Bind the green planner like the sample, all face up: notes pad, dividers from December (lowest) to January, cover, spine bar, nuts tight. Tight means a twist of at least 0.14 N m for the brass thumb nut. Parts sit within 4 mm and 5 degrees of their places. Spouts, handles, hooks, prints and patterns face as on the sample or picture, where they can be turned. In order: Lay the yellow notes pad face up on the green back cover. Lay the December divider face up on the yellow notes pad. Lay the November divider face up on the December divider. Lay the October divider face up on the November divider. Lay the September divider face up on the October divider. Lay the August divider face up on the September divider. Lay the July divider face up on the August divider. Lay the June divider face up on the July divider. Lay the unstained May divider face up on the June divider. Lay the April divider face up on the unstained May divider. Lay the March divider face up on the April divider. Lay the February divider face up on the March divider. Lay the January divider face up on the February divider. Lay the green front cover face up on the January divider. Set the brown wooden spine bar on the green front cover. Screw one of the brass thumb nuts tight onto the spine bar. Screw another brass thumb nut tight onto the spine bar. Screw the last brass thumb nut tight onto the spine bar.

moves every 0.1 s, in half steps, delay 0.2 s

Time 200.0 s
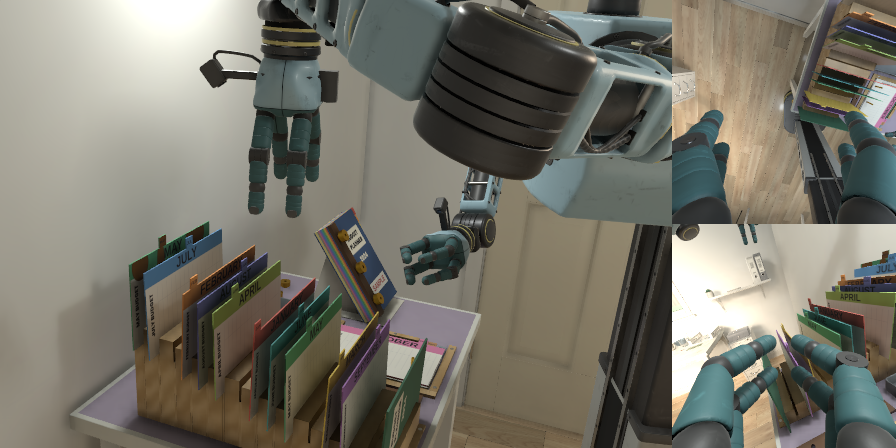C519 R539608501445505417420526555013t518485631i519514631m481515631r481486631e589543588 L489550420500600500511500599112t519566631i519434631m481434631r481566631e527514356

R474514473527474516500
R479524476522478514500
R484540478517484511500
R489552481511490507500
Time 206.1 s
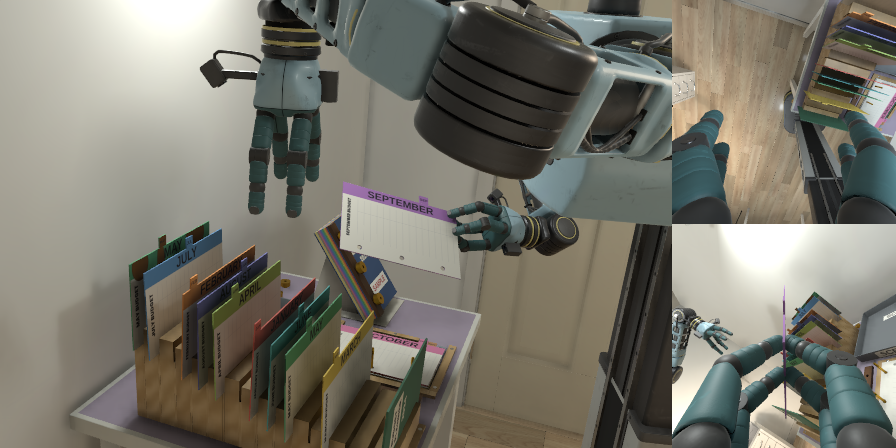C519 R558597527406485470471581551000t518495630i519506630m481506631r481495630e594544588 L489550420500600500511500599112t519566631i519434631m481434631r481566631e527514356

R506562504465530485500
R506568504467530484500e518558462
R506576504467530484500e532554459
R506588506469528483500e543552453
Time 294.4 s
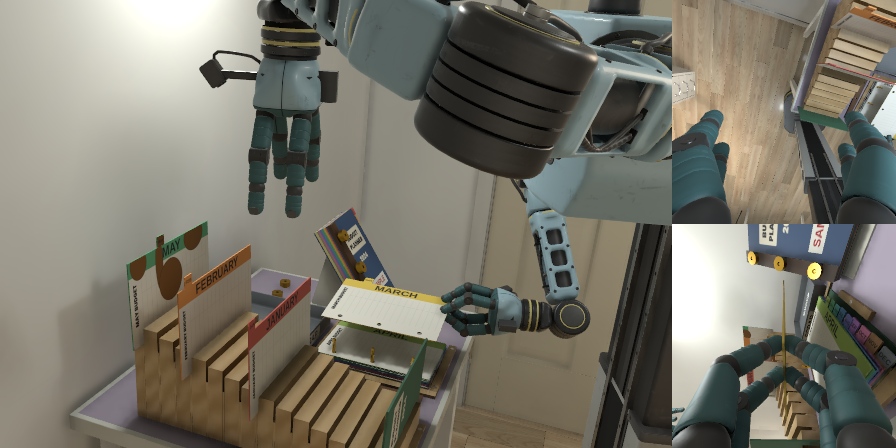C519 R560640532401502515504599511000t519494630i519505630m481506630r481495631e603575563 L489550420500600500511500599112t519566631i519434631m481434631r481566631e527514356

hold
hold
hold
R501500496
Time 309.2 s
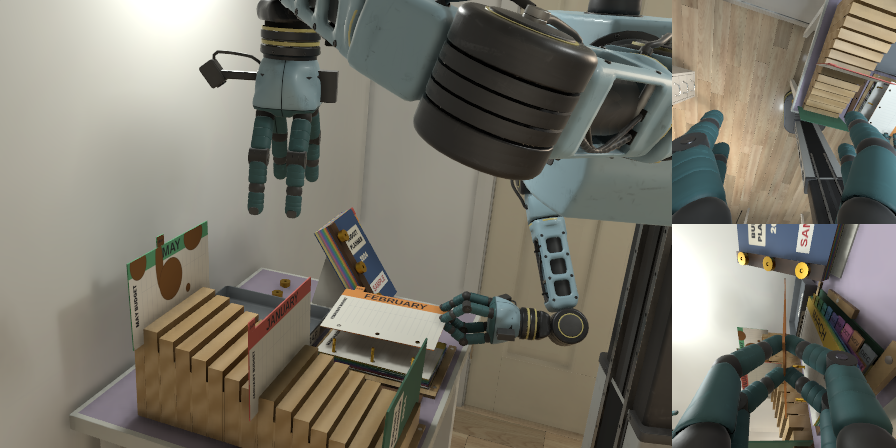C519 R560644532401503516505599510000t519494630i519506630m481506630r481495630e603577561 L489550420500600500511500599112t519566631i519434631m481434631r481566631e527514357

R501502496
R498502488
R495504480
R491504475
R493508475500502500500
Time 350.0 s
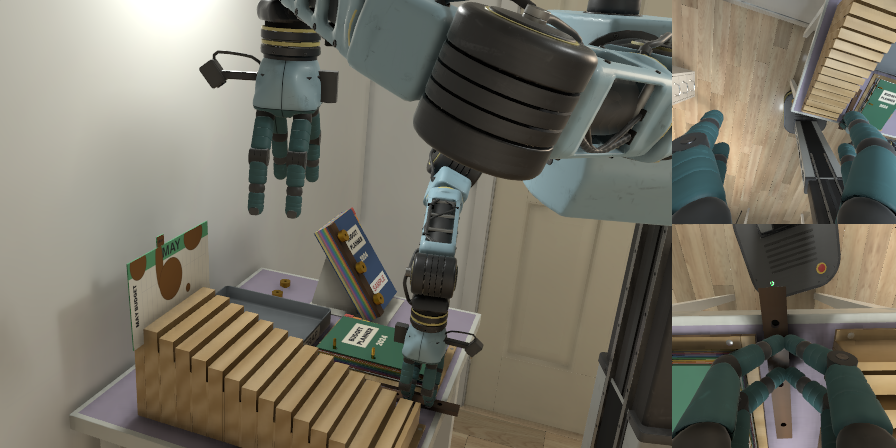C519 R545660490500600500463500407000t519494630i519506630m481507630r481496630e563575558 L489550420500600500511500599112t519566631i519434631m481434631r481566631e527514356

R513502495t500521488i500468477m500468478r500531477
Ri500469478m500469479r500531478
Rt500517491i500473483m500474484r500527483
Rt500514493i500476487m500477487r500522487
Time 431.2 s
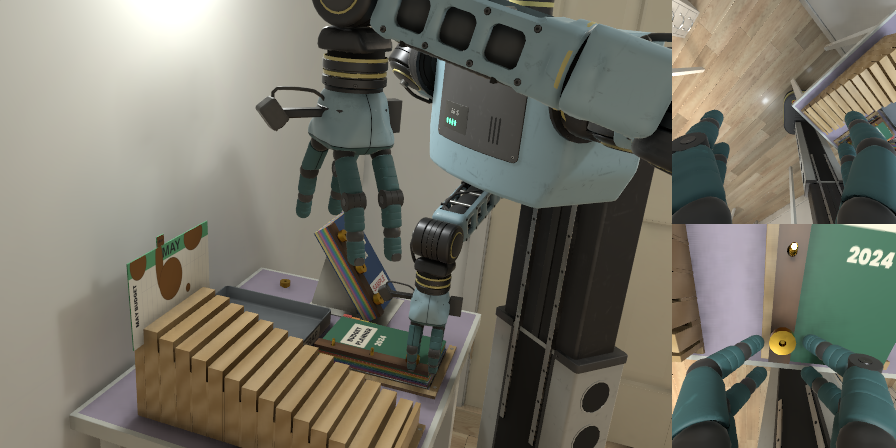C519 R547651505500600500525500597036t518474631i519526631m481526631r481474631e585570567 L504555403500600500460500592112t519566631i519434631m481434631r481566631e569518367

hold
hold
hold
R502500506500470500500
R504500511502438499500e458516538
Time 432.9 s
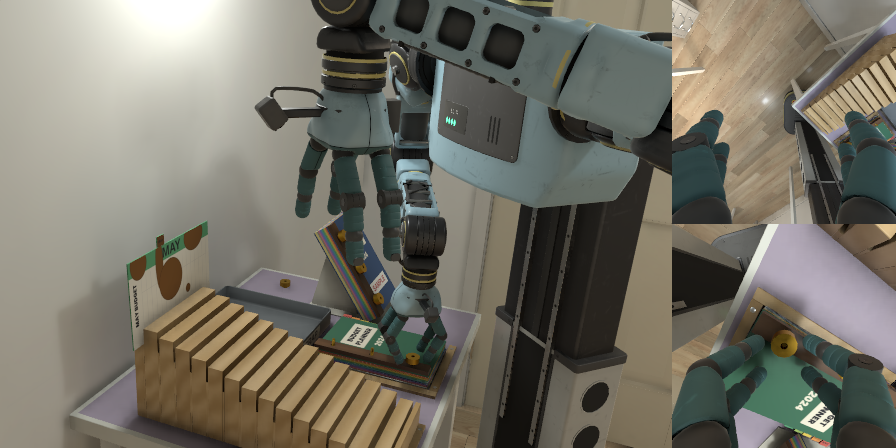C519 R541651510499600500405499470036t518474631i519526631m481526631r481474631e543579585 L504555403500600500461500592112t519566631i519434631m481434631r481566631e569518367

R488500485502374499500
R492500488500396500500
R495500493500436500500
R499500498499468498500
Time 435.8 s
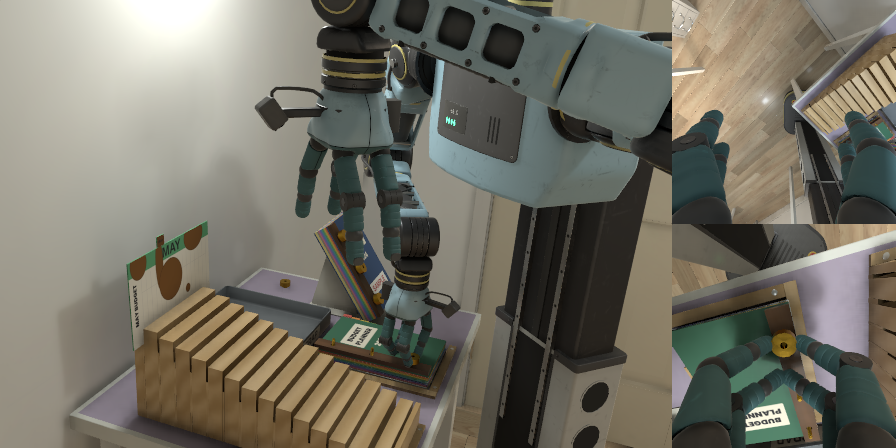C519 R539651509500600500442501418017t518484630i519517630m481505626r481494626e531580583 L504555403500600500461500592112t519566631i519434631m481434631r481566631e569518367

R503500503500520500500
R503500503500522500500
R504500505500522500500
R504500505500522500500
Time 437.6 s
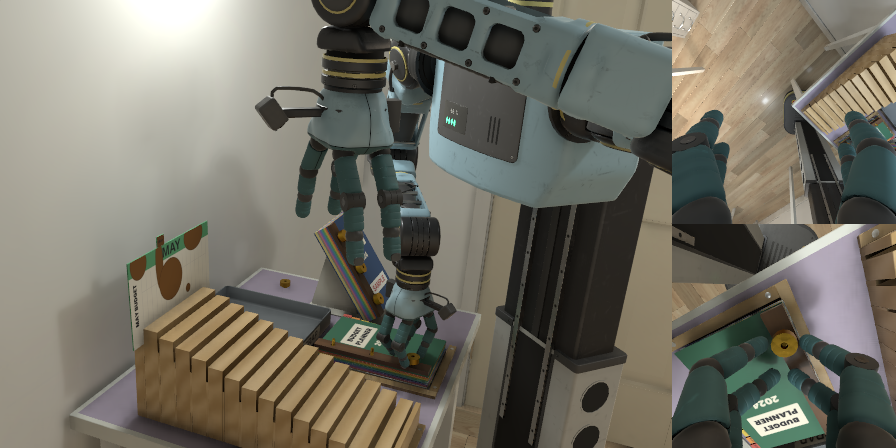C519 R539651510501600500427501431029t517478630i519522631m481513628r481487628e534579584 L504555403500600500461500592112t519566631i519434631m481434631r481566631e569518367

R501482502
R499472503m500503501r500497501
R489466510499496503500m500502501r500498501
R472466523499492503500
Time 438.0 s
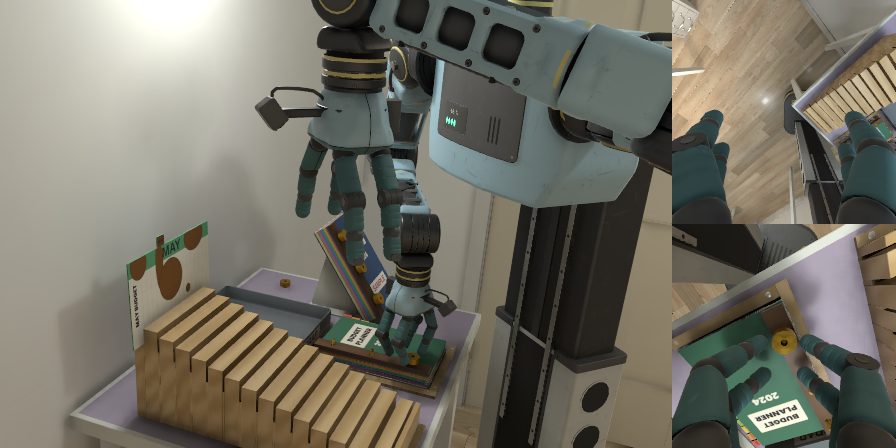C519 R539649510501600500427501431030t518477631i519523631m481522630r481478630e534579584 L504555403500600500461500592112t519566631i519434631m481434631r481566631e569518367

R450476539501486502500
R429490557500482500500
R411500567500476500500
R401506575500474500500
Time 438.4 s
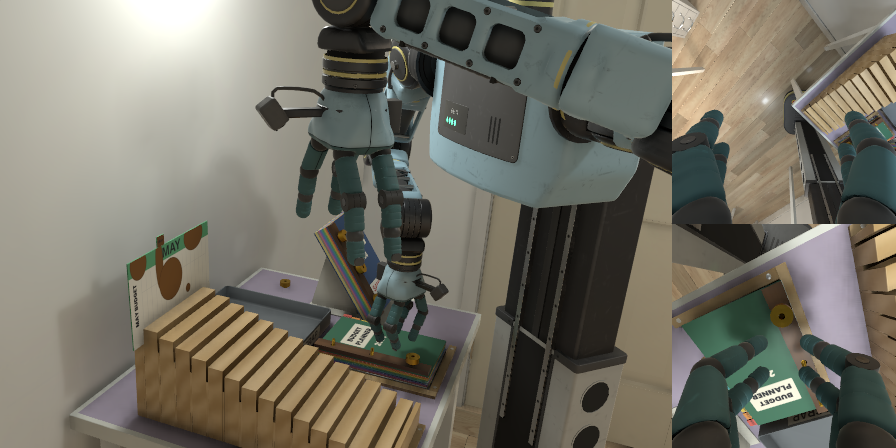C519 R533644514500600500431500427030t518477631i519523631m481523631r481477631e531576588 L504555403500600500461500592112t519566631i519434631m481434631r481566631e569518367

R397508576500474500500
R398508578500474500500
R398508578501474502500
R398508578501472502500
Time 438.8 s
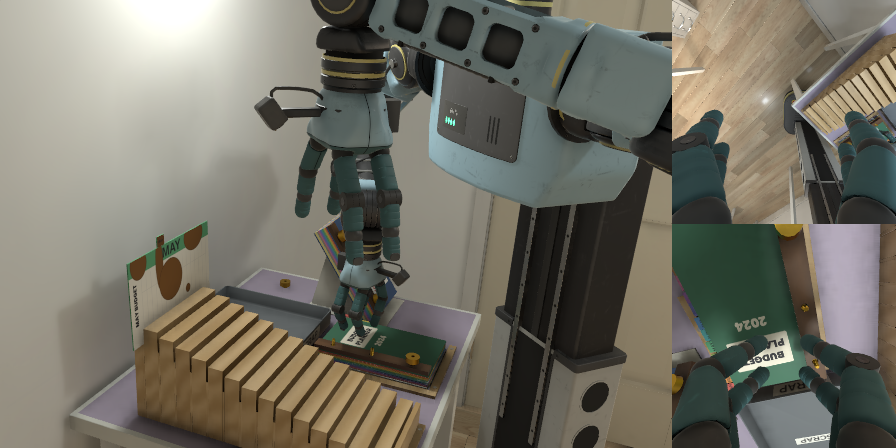C519 R517645526500600500443500418030t518477631i519523631m481523631r481477631e520563596 L504555403500600500461500592112t519566631i519434631m481434631r481566631e569518367

R396508579501472502500
R396508579500472500500
R399498575500474500500
R409486572501474502500
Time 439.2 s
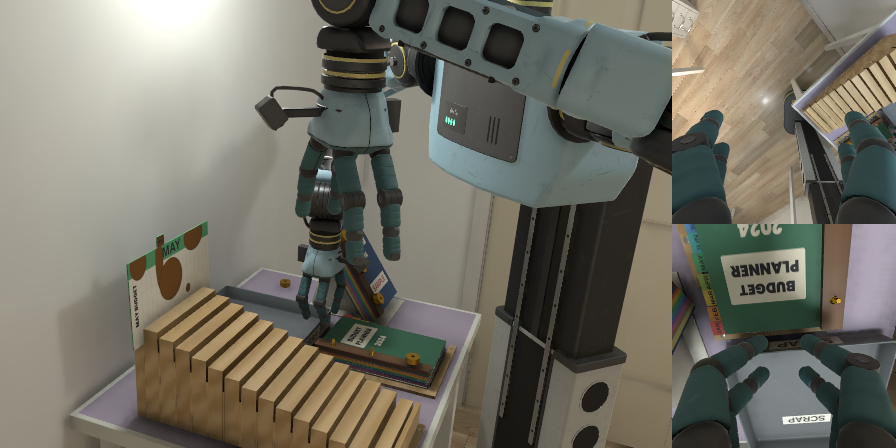C519 R499647540500600500458500409030t518477631i519523631m481523631r481477631e512549601 L504555403500600500461500592112t519566631i519434631m481434631r481566631e569518367

R424462569501472502500
R439438563501472502500
R453414559500472500500
R460400556500472500500
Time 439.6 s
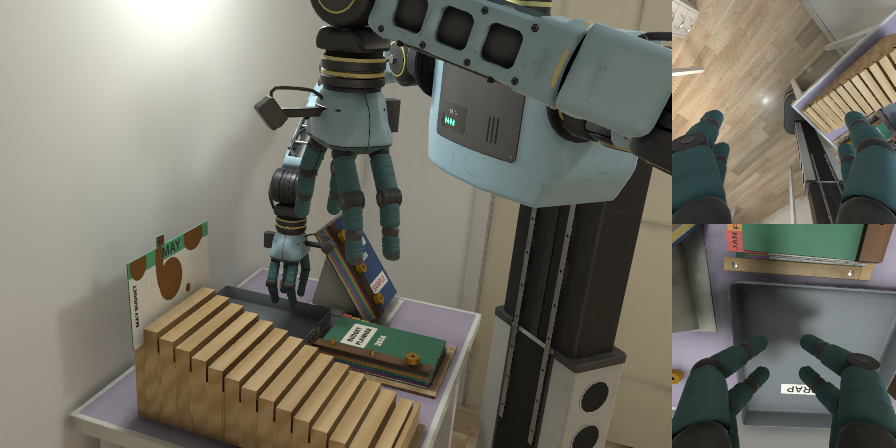C519 R483643552500600500473500404030t518477631i519523631m481523631r481477631e509538602 L504555404500600500461500592112t519566631i519434631m481434631r481566631e569518367

R464392555500470500500
R468388554502470499500
R472400554502466499500e521388482
R479424556500458500500
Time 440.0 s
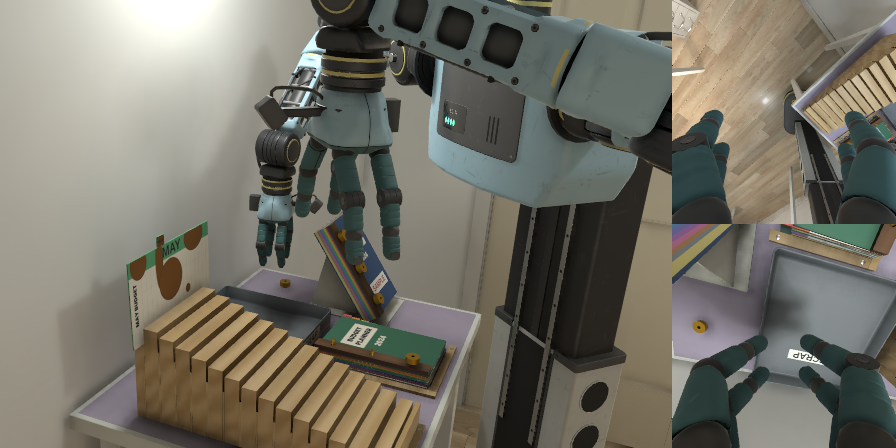C519 R476626562500600499490499401030t518477631i519523631m481523631r481477631e507517602 L504555404500600500461500592112t519566631i519434631m481434631r481566631e569518367

R489462561500446500500
R501504565500430500500
R511540568500418500500
R518564570502410499500
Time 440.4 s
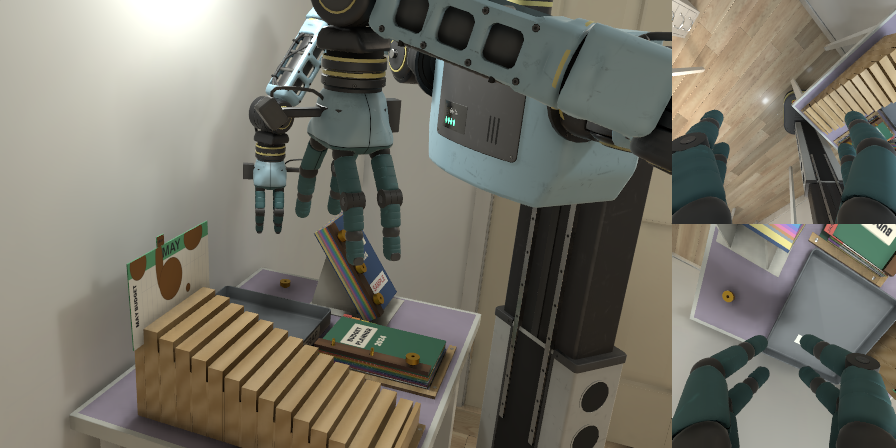C519 R472615572500600500516500401030t518477631i519523631m481523631r481477631e511500599 L504555403500600500461500592112t519566631i519434631m481434631r481566631e569518367

R522576571503406501500
R524580570503404501500
R524582570501404502500
R524582568501408502500
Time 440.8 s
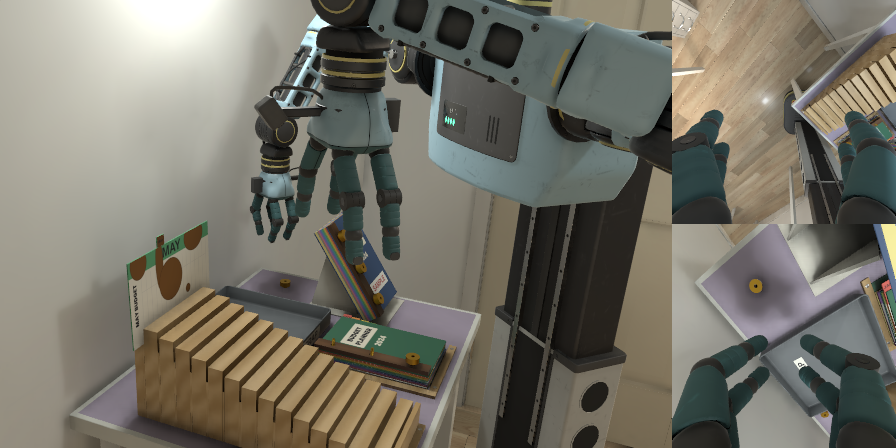C519 R474626584500600500564500423030t518477631i519523631m481523631r481477631e510504600 L504555404500600500461500592112t519566631i519434631m481434631r481566631e569518367

R521580560503418501500
R518580547503434501500
R513574531502454499500
R508568516
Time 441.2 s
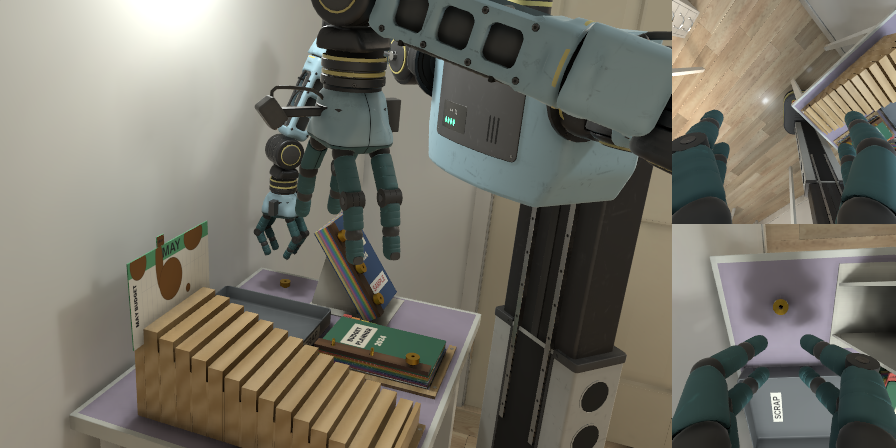C519 R478640595500600499594500466030t518477631i519523631m481523631r481477631e509514603 L504555404500600500461500592112t519566631i519434631m481434631r481566631e569518367

R505554507503490501500
R503538501
R503522501501498502500
hold
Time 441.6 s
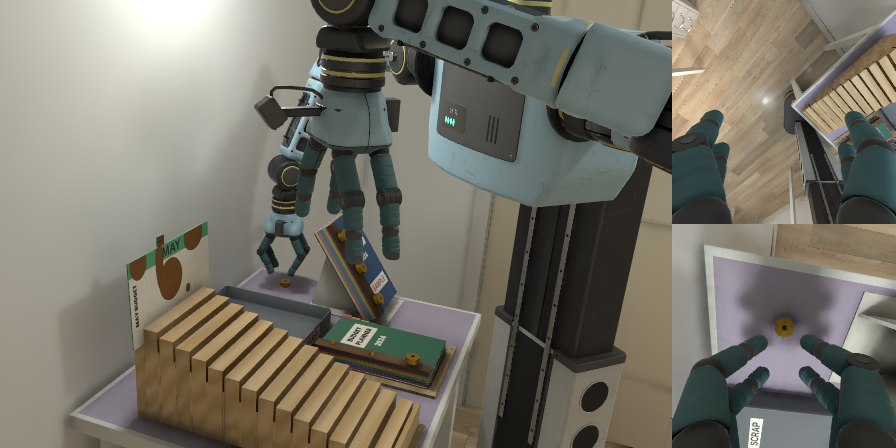C519 R479652598500600500598500480030t518477631i519523631m481523631r481477631e509525604 L504555404500600500460500592112t519566631i519434631m481434631r481566631e569518367

hold
hold
hold
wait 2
R501498497
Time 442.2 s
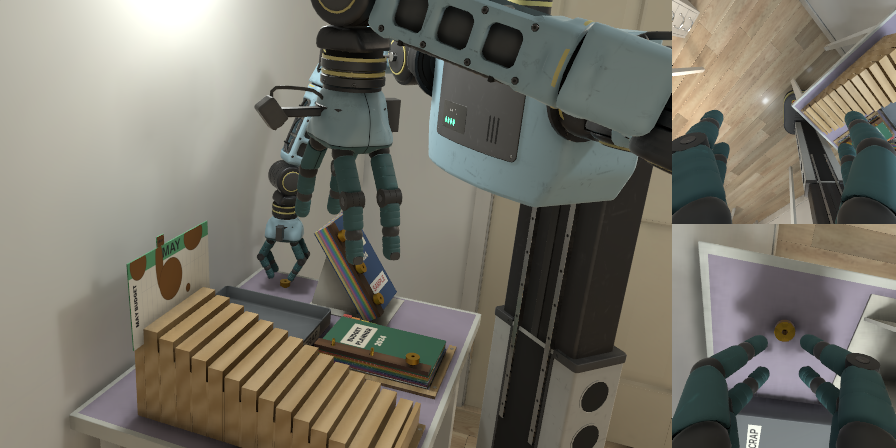C519 R479654598500600500598500481030t518477631i519523631m481523631r481477631e509528604 L504555404500600500461500592112t519566631i519434631m481434631r481566631e569518367

hold
hold
R504498499
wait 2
R502504499
R502510499
R502518499
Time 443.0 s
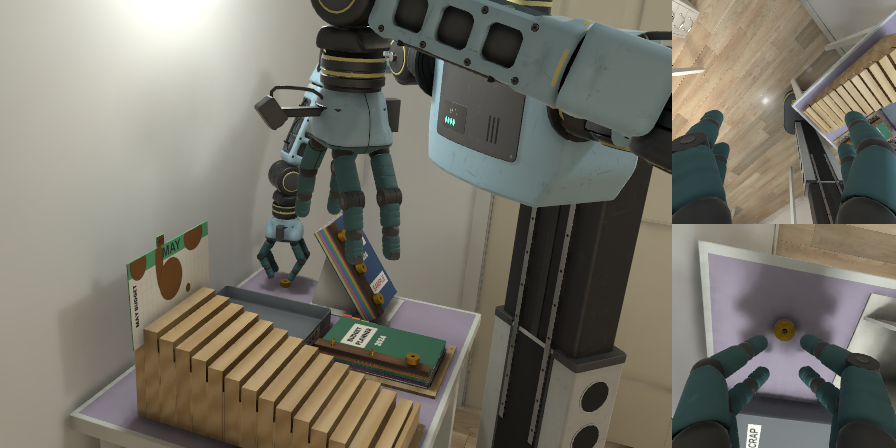C519 R479654598500600500598500481030t518477631i519523631m481523631r481477631e509528604 L504555404500600500461500592112t519566631i519434631m481434631r481566631e569518367

R504524501
R504526499
R503526501
R502520499
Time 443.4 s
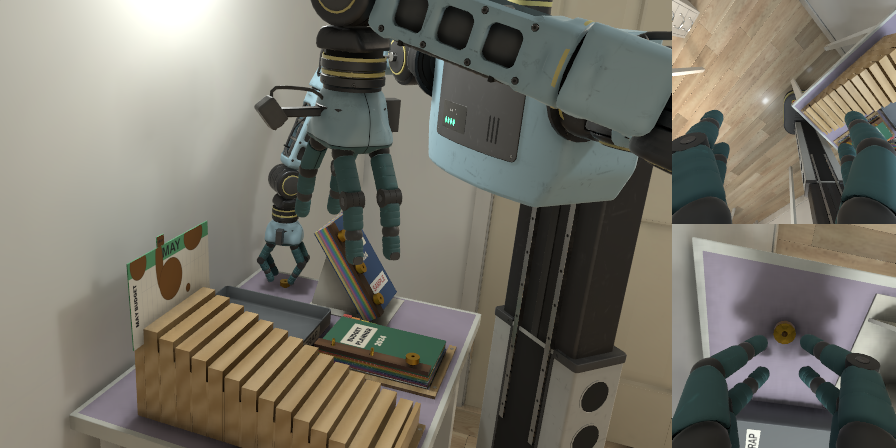C519 R479656598500600500598500481030t518477631i519523631m481523631r481477631e509531603 L504555404500600500461500592112t519566631i519434631m481434631r481566631e569518367

R502514499
R502508499
hold
hold
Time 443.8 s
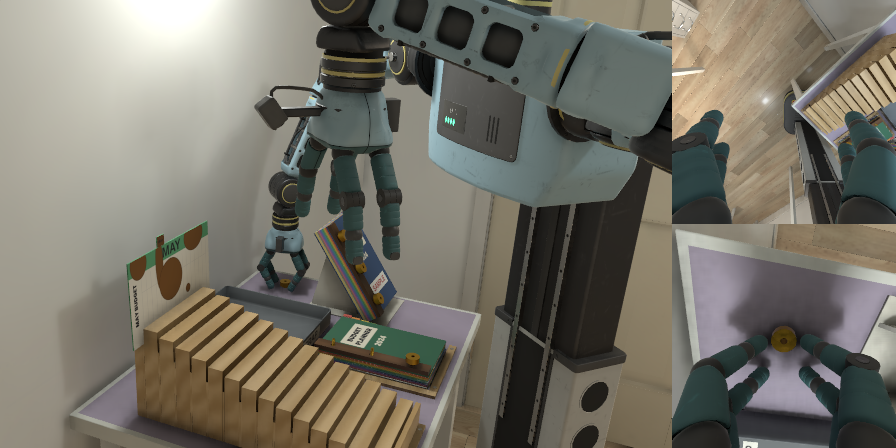C519 R479660598500600500598500481030t518477631i519523631m481523631r481477631e509535603 L504555404500600500461500592112t519566631i519434631m481434631r481566631e569518367

hold
Rt500505500i500495500m500495500r500505500
hold
Rt500505500i500495500m500495500r500505500
hold
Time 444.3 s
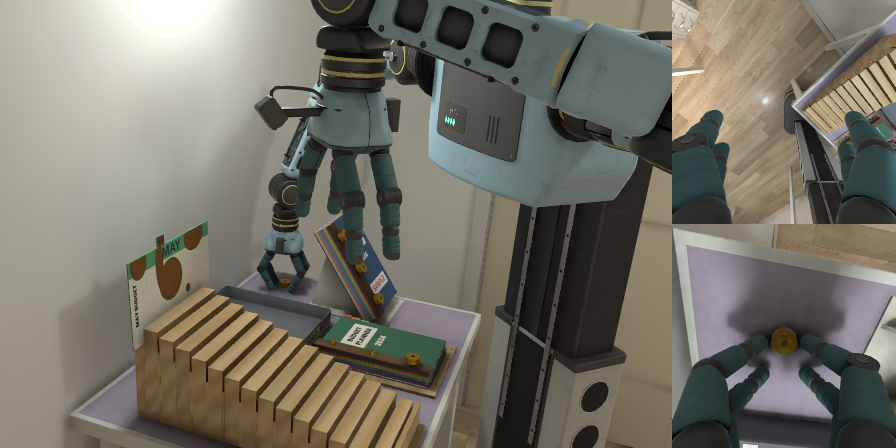C519 R479661598500600500598500481029t518478631i519523631m481523631r481477631e509536603 L504555404500600500461500592112t519566631i519434631m481434631r481566631e569518367

Rt500504498i500495498m500495498r500505498
Rt501505498i500491497m500493497r500507497
hold
R502494499t500505499m500495499r500505499
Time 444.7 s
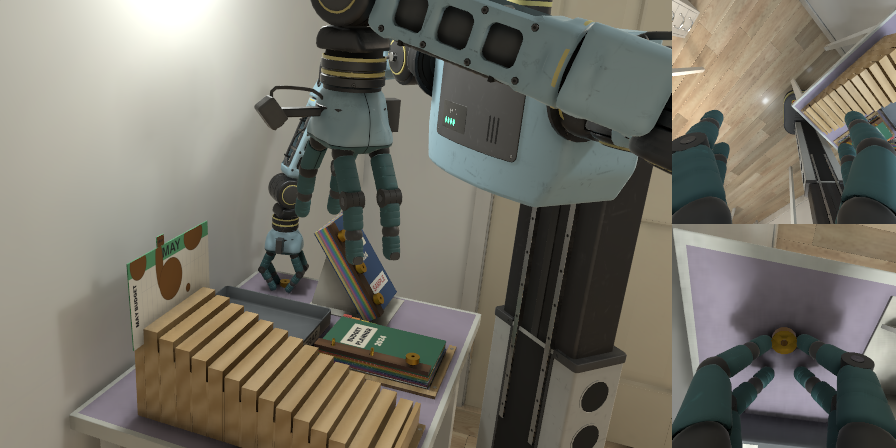C519 R479661598500600500598500481021t518482631i519519631m481517631r481483631e509536603 L504555404500600500461500592112t519566631i519434631m481434631r481566631e569518367

R502488499
R502476499
R502464499
R504448499
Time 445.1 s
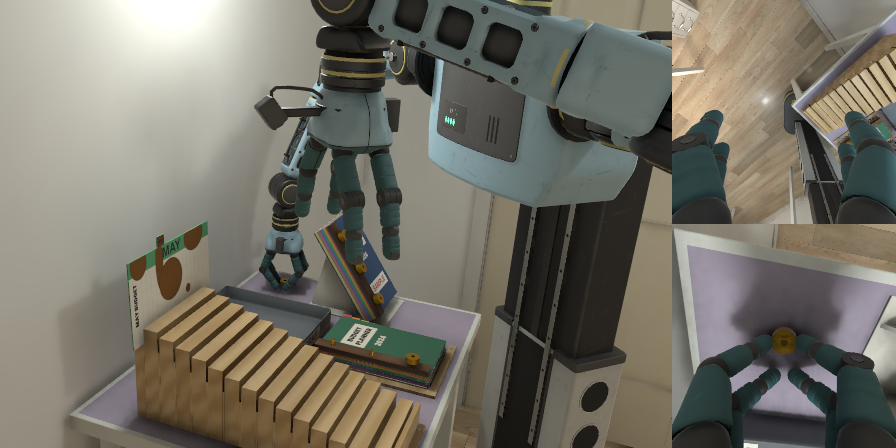C519 R479660598500600500598500481020t519483631i519518631m481511629r481489629e509535603 L504555404500600500461500592112t519566631i519434631m481434631r481566631e569518367

R501436497
R498426488500504500500
R493426475500508500500
R484432453500516500500
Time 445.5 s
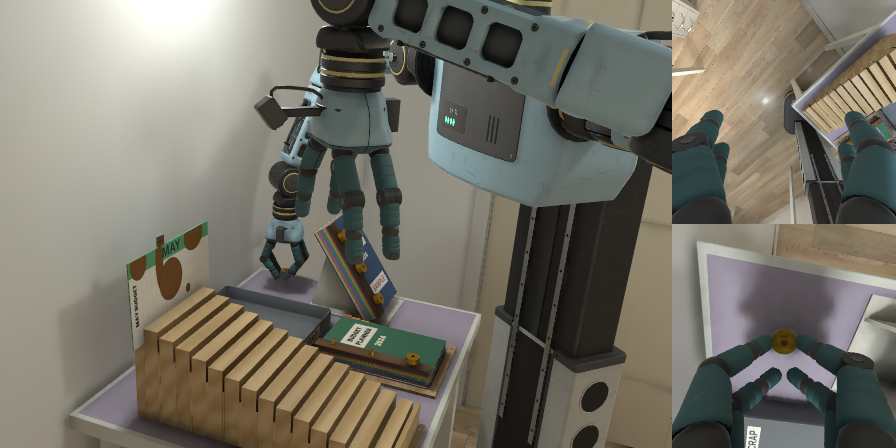C519 R479653598500600500598500481020t518483631i519518631m481510629r481490629e509527604 L504555404500600500461500592112t519566631i519434631m481434631r481566631e569518367

R476444430499522498500
R468456409499528498500
R466464395498532501500
R476472388498536501500
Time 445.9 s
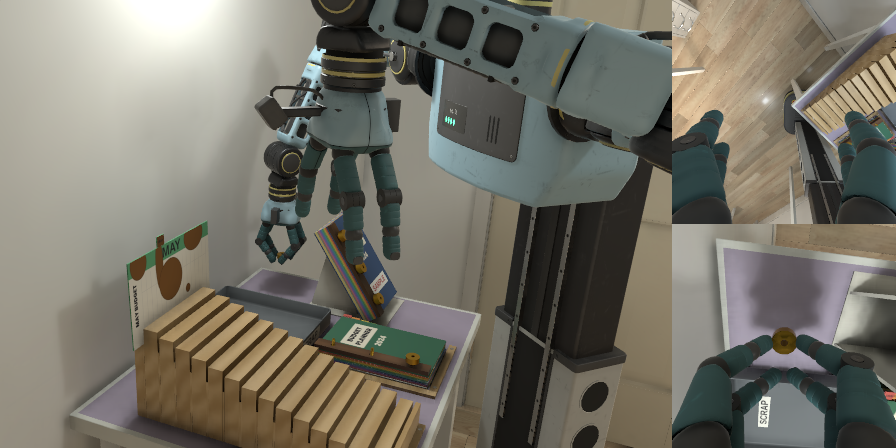C519 R476641591500600500596500473020t518483631i519518631m481510629r481490629e509517603 L504555404500600500461500592112t519566631i519434631m481434631r481566631e569518367

R487478384498538501500
R505486382500540500500
R517492380500542500500
R526496379500544500500
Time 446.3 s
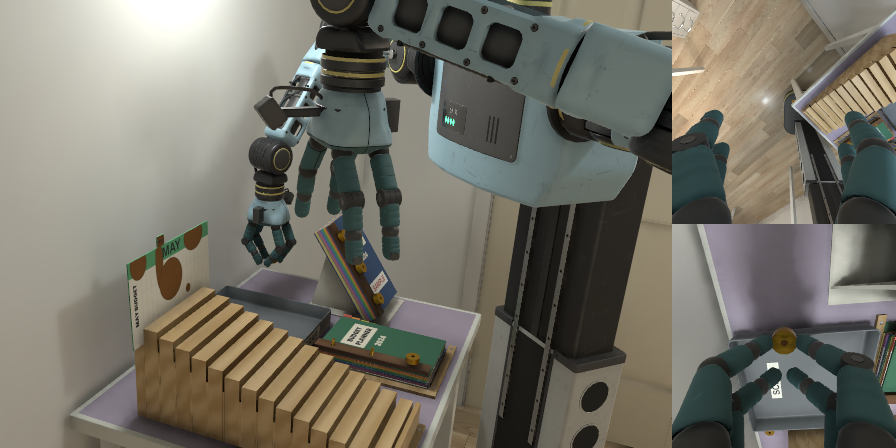C519 R471636573500600500589500454020t518483631i519518631m481510629r481490629e508520603 L504555404500600500461500592112t519566631i519434631m481434631r481566631e569518367

R530498379498544501500
R535500382498544501500
R538500385498542501500
R547502392498542501500
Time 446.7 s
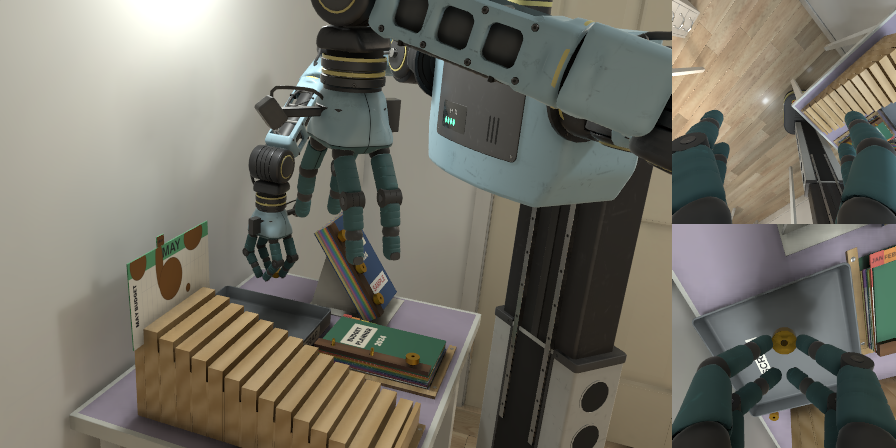C519 R475635552500600501575500434020t518483631i519518631m481510629r481490629e507532602 L504555404500600500461500592112t519566631i519434631m481434631r481566631e569518367

R556504400498538501500
R568506411500536500500
R578510420500534500500
R578514433500530500500
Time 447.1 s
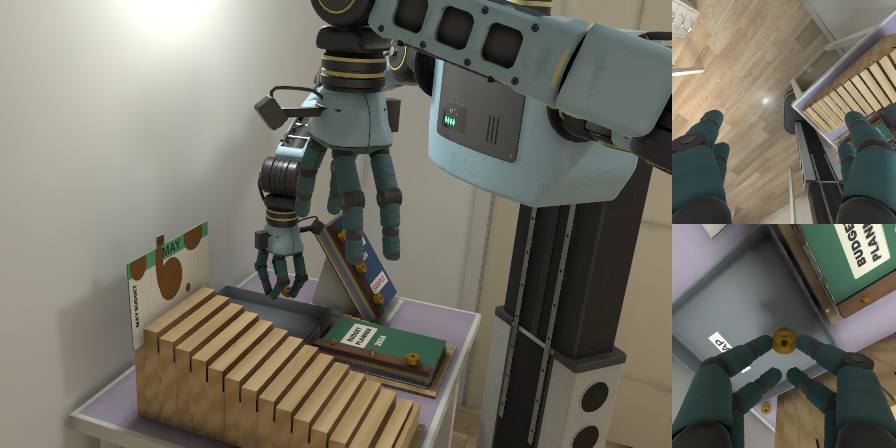C519 R482636533500600500556500417020t518483631i519518631m481510629r481490629e506548598 L504555403500600500461500592112t519566631i519434631m481434631r481566631e569518367

R571518443498526501500
R556524459498520501500
R540526474499512498500
R523524488499506498500
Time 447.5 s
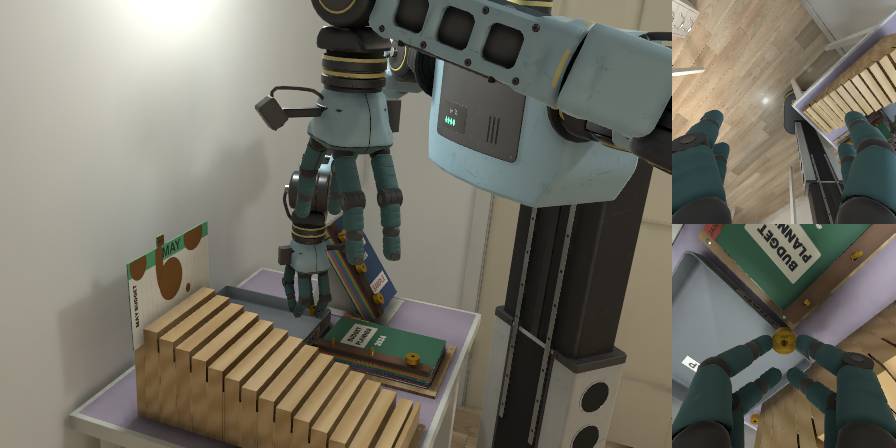C519 R495638521500600500540500408020t518483631i519518631m481510629r481490629e509561593 L504555403500600500461500592112t519566631i519434631m481434631r481566631e569518367

R513518495
R506510500
hold
hold
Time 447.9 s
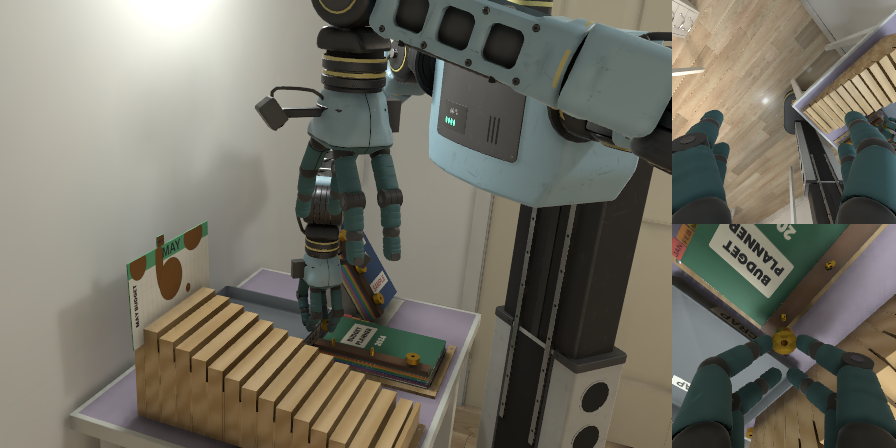C519 R500642517500600500535500406020t518483631i519518631m481510629r481490629e511566590 L504555403500600500461500592112t519566631i519434631m481434631r481566631e569518367

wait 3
R501500502
hold
hold
Ri501491498
Ri501491498
Ri501492498
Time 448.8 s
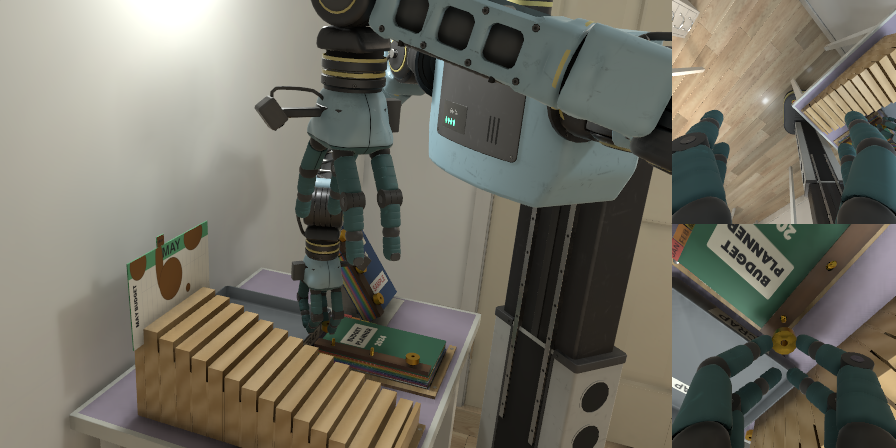C519 R500643517500600500535500406020t518483631i519518631m481510629r481490629e511566590 L504555403500600500461500592112t519566631i519434631m481434631r481566631e569518367

R503500501i501492497
R505502502i501492497
R510504503i501492497
R515508506i501492497
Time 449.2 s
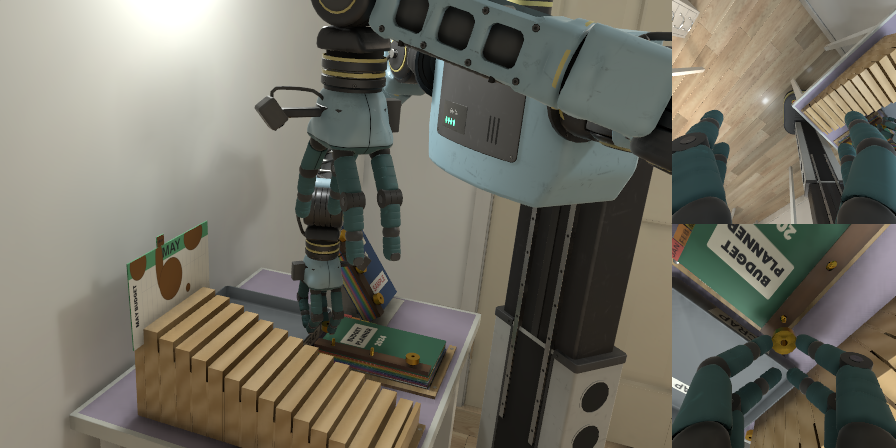C519 R500643517500600500535500406020t518483631i519518631m481510629r481490629e511566590 L504555403500600500461500592112t519566631i519434631m481434631r481566631e569518367

R519510506i501492497
R517512507i501492498
R513514506i501492498
R506516504i501492498
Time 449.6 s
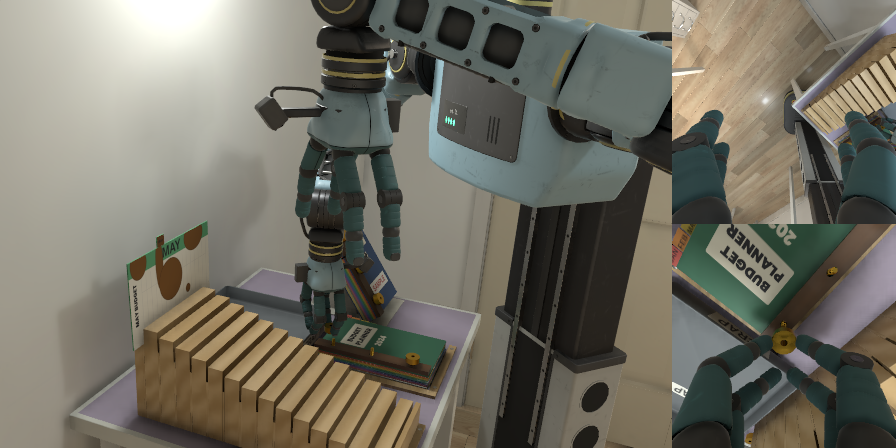C519 R502644518500600500535500406019t518483631i519518631m481510629r481490629e512566590 L504555403500600500461500592112t519566631i519434631m481434631r481566631e569518367

R503516501i501492497
R502514499i501492497
R502514499501500502500i501492497
R503510501i502492497
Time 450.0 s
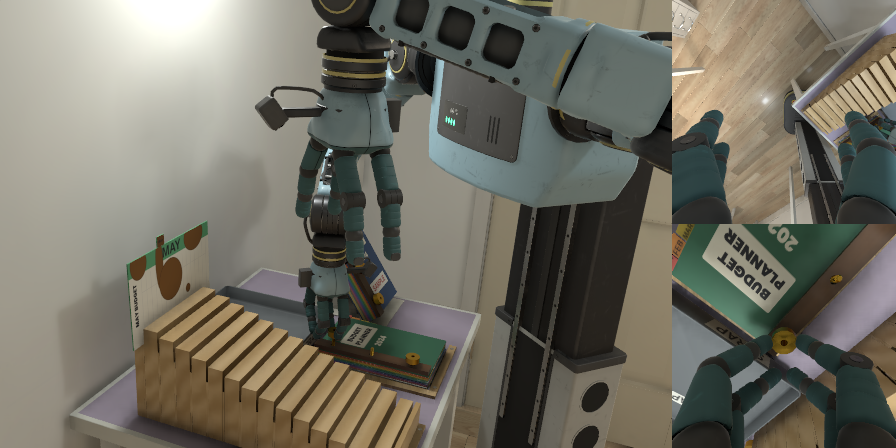C519 R503647519500600500535500406020t518483631i519518631m481510629r481490629e513566590 L504555403500600500460500592112t519566631i519434631m481434631r481566631e569518367

R503508501i502492498
Ri502492498
Ri502492498
Ri502492497
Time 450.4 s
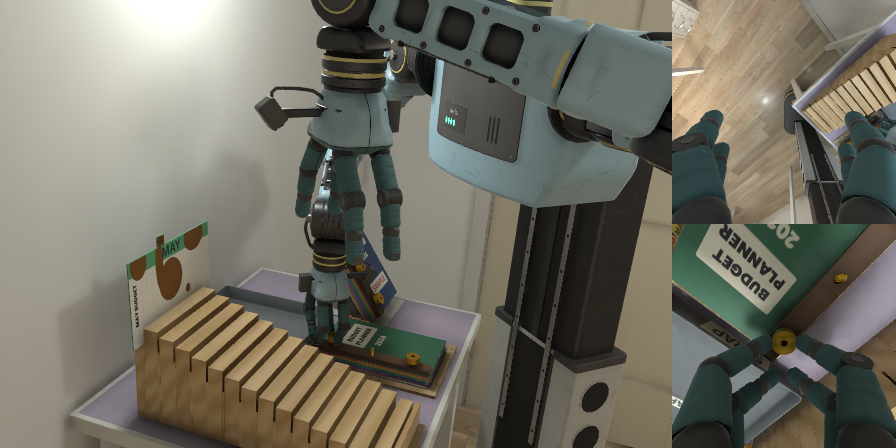C519 R503649519500600500535500406020t518483631i519518631m481510629r481490629e513567590 L504555403500600500461500592112t519566631i519434631m481434631r481566631e569518367

Ri502492497
Ri502492497
R501500502500506500500t500507498i502490497m500498499r500502499
R499500504500528500500t500508497i502487496m500496498r500504498
R500500511500558500500i502487495m500495498r500505498
R501500516500592500500t500509497i502486495m500495498r500505498
R503500520500618500500i502486495m500497499r500503499
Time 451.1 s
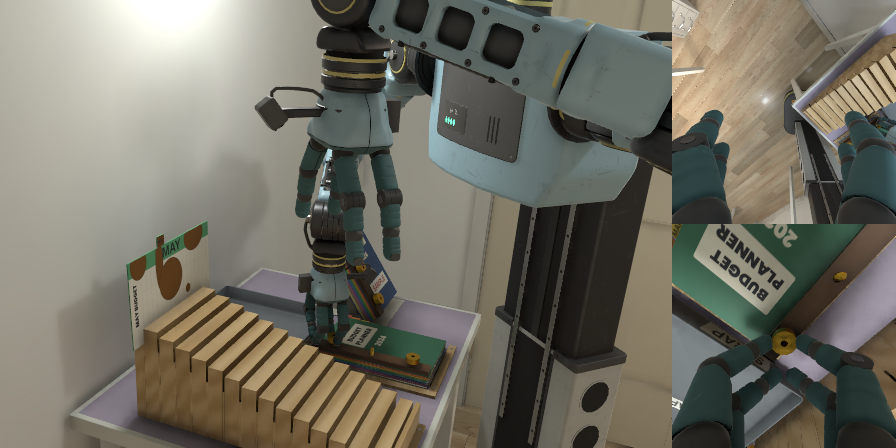C519 R503649519500600500530500405019t518483631i519518631m481509628r481491628e513567590 L504555403500600500461500592112t519566631i519434631m481434631r481566631e569518367

R507500521500634500500i502486495
R512500521500640500500i502486495
R515500520500640500500i502486495
R519500517501640502500i502486495
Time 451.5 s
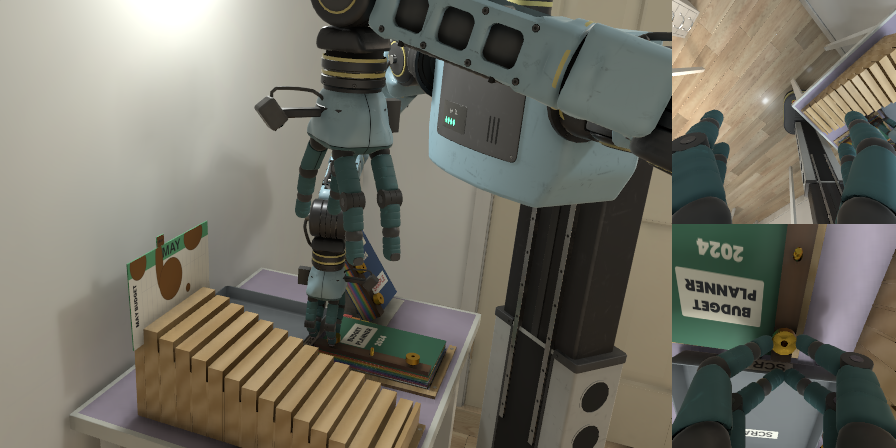C519 R503649522500600500468500405019t518483631i519518631m481507627r481493627e518568592 L504555403500600500461500592112t519566631i519434631m481434631r481566631e569518367

R521500512501640502500i502486495
R524500509501640502500i502486495
R525500504500640500500i502486495
R523500500500642500500i502486495
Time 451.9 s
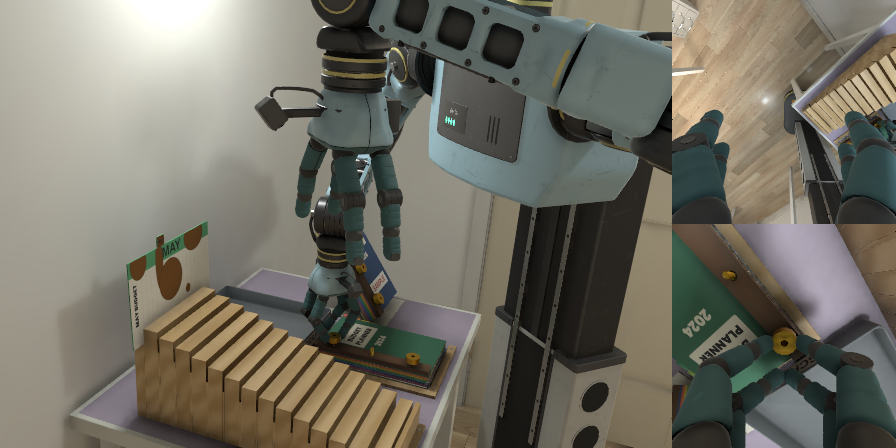C519 R506649524500600500408500460019t518483631i519518631m481507627r481493627e527569593 L504555403500600500460500592112t519566631i519434631m481434631r481566631e569518367

R523500494500642500500i502486495e591530470
R522500490501640502500i502486495
R518500485501640502500i502486495
R516500484500640500500i502486495
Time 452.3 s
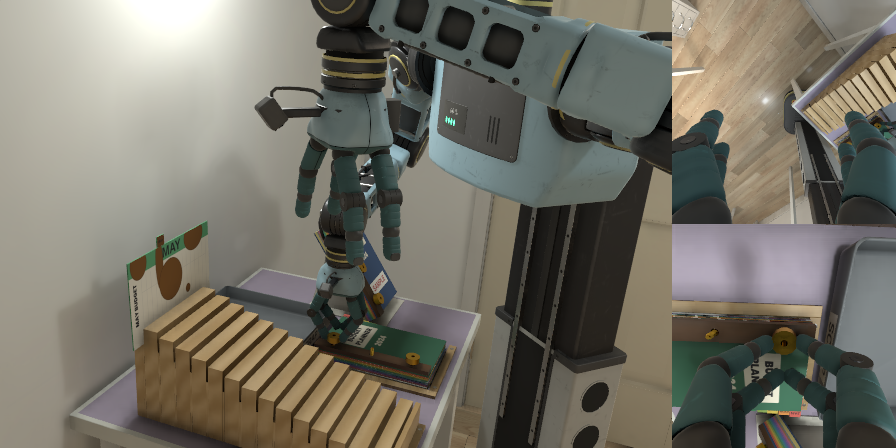C519 R509649524500600500409500542019t518483631i519518631m481507627r481493627e542574591 L504555403500600500460500592112t519566631i519434631m481434631r481566631e569518367

R511500482500640500500i502486495e598528417
R506500481500640500500i502486495e591524407
R501500478501640502500i502486495e583518397
R497500480501638502500i502486495e586512375
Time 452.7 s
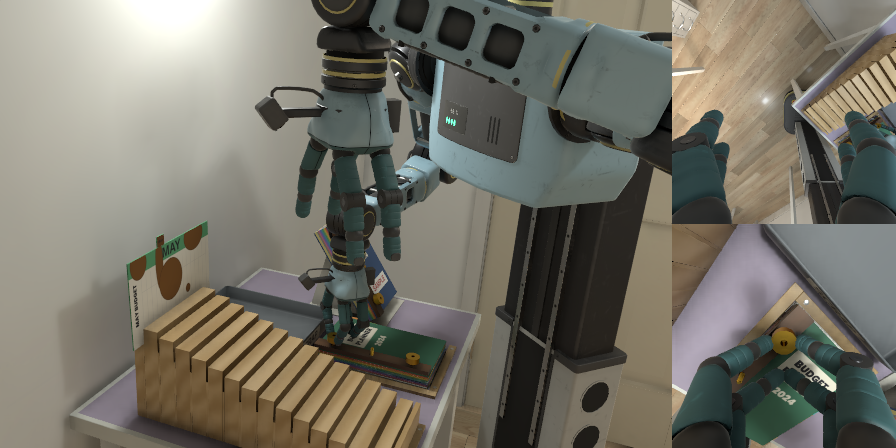C519 R512649521500600500470500595019t518483631i519518631m481507627r481493627e560579579 L504555403500600500461500592112t519566631i519434631m481434631r481566631e569518367

R494500483500622500500i502486495e582502359
R495500487500598500500i502486495e563496372
R497500492500562500500i502487495
Ri502487495
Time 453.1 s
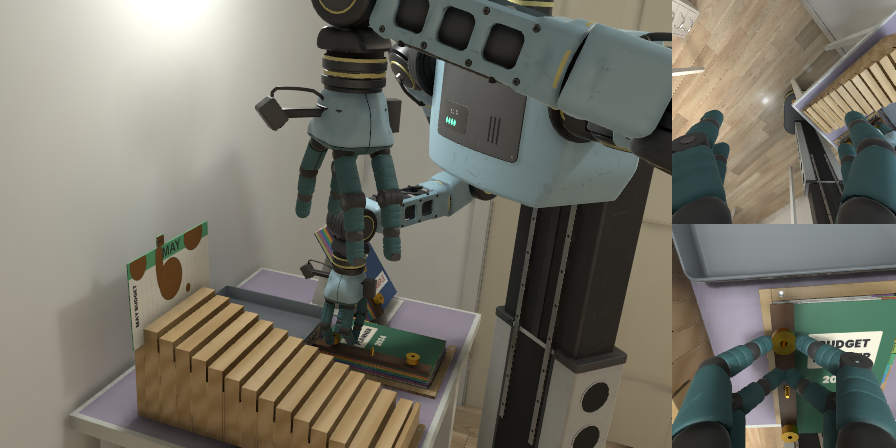C519 R511649518500600500549500587019t518483631i519517631m481507627r481493627e574581560 L504555403500600500461500592112t519566631i519434631m481434631r481566631e569518367

Ri502487495
Ri502487495
Ri502487495
Rt500507498i501490497
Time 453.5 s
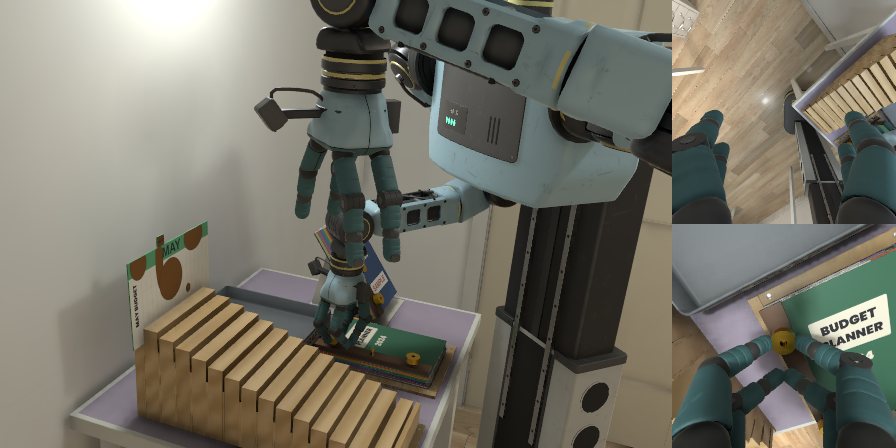C519 R511649517500600500571500570018t518483631i519517631m481507627r481493627e579580549 L504555403500600500461500592112t519566631i519434631m481434631r481566631e569518367

R501500502500500500500t500503499i500497499m500499500r500501500
R501500502500496500500t500499500i500501500m500501500r500499500
R504500505500470500500t500497500i500503500m500503500r500497500
R505500509500438500500t500495500i500505500m500505500r500495500
R507500514500402500500t500493500i500508500m500512502r500488502e462504592
